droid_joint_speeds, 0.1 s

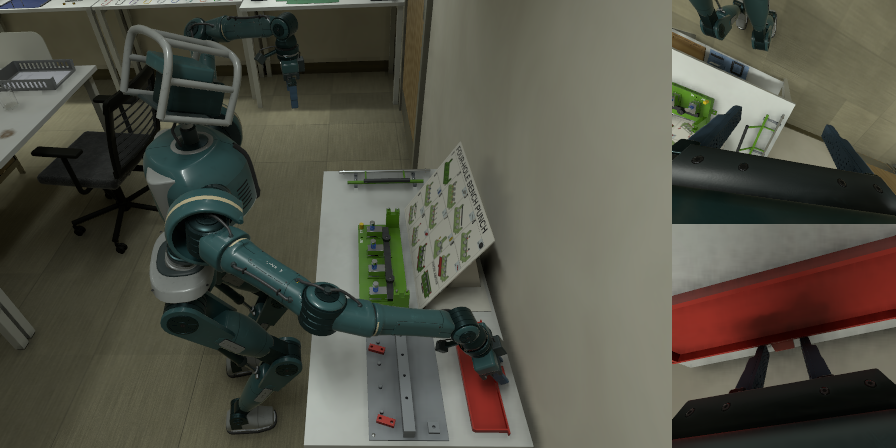R joints 78 48 -97 45 -91 41 -168, 661 -513 19, 53 -12 -84, 21 98 0, 43. L joints 3 123 27 115 133 -99 36, 304 321 356, 0 0 -100, 0 100 0, 110. Torso joints 332. Base. Camera 217 -1004 1007, 11 73 -67, 98 -19 -4

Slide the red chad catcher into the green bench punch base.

[0.00, 0.00, 0.00, 0.00, 0.00, 0.00, 0.00, 0.83, 0.00, 0.00, 0.00, 0.00, 0.00, 0.00, 0.00, 0.00, 0.000, 0.000, 0.000, 0.00]
